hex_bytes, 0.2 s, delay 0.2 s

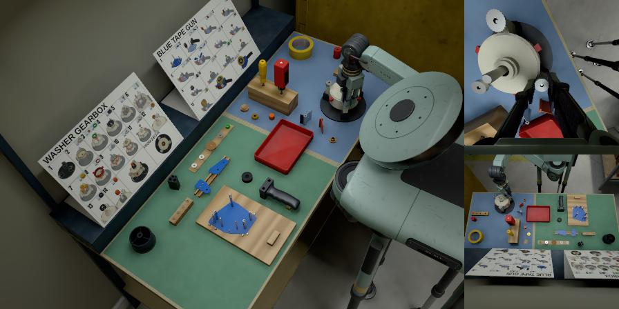R 298 1242 1135, 0 100 1, 40 1 -92, 23. Base. Camera 1343, -8 80 59, 100 10 0

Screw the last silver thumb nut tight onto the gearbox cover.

7FD7FA801800800800B71800800800
